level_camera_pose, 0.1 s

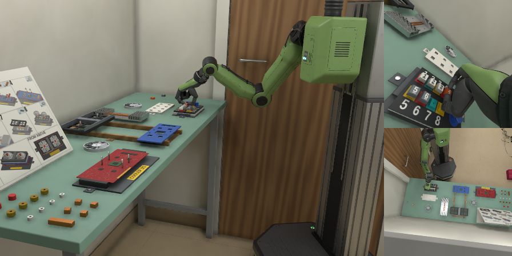R -14 426 1826, 2 99 14, -93 -3 36, 5, tips 18 32 107, 18 60 108, 7 45 63, -10 43 56. Base. Camera 454, 1 28 96, 100 -3 0
R496607707502599514407497536005t500500500i500500500m500500500r500500500 B500500500

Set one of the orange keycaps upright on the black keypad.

R496607707502599514407497536002t500501499i501497499
